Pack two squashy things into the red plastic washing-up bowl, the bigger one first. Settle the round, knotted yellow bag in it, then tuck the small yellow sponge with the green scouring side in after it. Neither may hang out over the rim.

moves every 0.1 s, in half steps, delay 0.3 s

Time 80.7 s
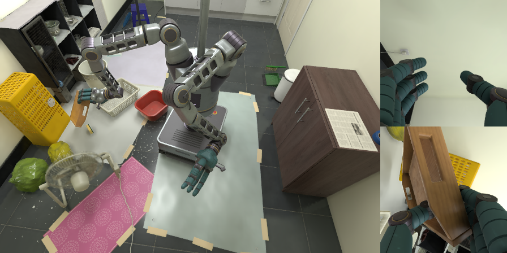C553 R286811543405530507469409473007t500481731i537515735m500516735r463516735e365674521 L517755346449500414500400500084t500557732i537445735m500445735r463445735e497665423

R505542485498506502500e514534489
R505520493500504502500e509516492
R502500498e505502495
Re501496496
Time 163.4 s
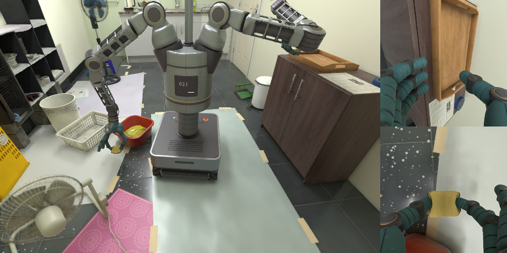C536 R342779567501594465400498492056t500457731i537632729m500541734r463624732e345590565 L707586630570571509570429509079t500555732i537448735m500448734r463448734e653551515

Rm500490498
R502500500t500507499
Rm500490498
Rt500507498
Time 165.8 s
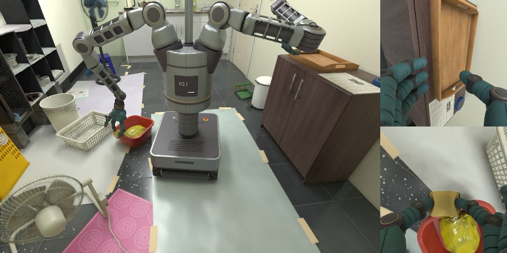C536 R343759594477597489436493577056t500458732i537641723m500542735r463642723e336572575 L707586630570571509570429509079t500555732i537448735m500448734r463448734e653551515

R499498556506536500500i500508494m500496499r500509493e499498524
R501498552506536500500i500507495r500507494e502504504
R503498552506536500500t500504499i500505496m500494498e507516448
R503500554506536500500t500507499i500497502m500490498r500498502e517536397
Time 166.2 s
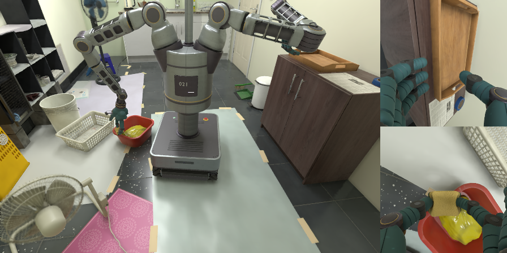C536 R343759605475597499457490590059t500456732i537651717m500543735r463651717e336572580 L707586630570571509570429509079t500555732i537448735m500448734r463448734e653551515

R499500552508536500500t500509498m500487497r500492506e526546379
R499498554508536502500t500509498i500495504m500487497r500490507e531544391
R497496554510536502500i500498501m500489497r500489507e530540413
R497498554510536502500t500505499m500493498r500489507e525530439
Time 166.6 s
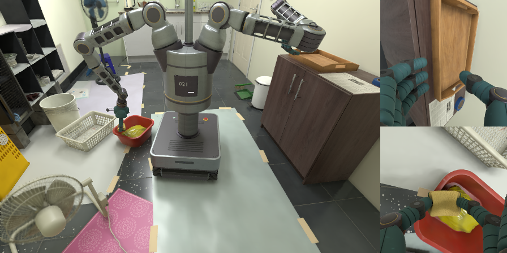C536 R344759618477597510487487598057t500457732i537648720m500542735r463653715e338577567 L707586630570571509570429509079t500555732i537448735m500448734r463448734e653551515

R497500552510538500500t500503499i500501499m500496499r500491506e518522463
R499498554510538500500i500500499m500497500r500495503e511514483 L500498500
R499500552510536500500t500502500i500500499m500497500r500503498e504508500
R499498554508536500500t500502500i500502498m500497500r500509495e499506514
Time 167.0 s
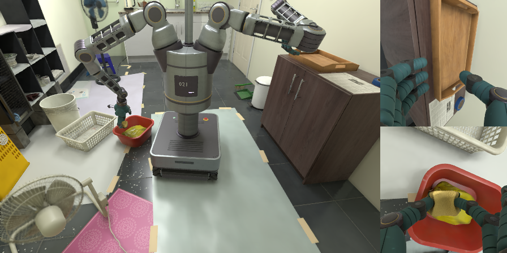C536 R344759629480596519511483598052t500459732i537645722m500539734r463642723e342582558 L707586630570571509570429509079t500555732i537448735m500448734r463448734e653551515

R497498554508536500500i500506496r500512493e499504516
R499498552508534500500i500508495m500496499r500511493e499504520
R498498548506532500500t500503499i500508494r500508494e499504522
R500498542504528500500i500507495r500507495e499504520
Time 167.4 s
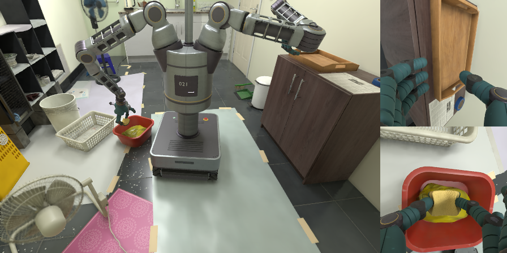C536 R344759642487595530541478588057t500457732i537647720m500543736r463647720e341582561 L707586630570571509570429509079t500555732i537448735m500448734r463448734e653551515

R498498532504520500500i500505496m500495499r500506495e499504514
R499498518504510500500i500504496
Ri500502499r500503497
Rt500504499i500499500m500494498r500505496
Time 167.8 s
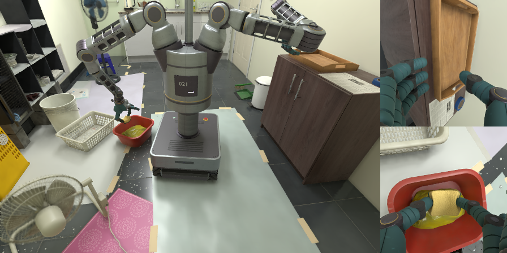C536 R344759651494594535559475577059t500456732i537657713m500544736r463658712e341582566 L707586630570571509570429509079t500555732i537448735m500448734r463448734e653551515

Ri500497503m500493498r500505496
R500500500i500494504r500503498
R500506500t500506499i500493505m500492498r500499501
R500516500i500491506m500491498r500495504e510522496
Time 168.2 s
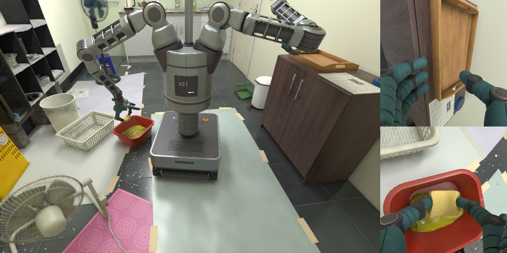C536 R344759652494593536560475576059t500456732i537656713m500544735r463658713e341583566 L707586630570571509570429509079t500555732i537448735m500448734r463448734e653551515

R502532502500500502500i500491506r500494505e520538493
R500546504i500491506r500494504e528552493
R500558506i500493505e538566494
R498566504500500502500t500504499i500498502m500494499r500499500e544572494
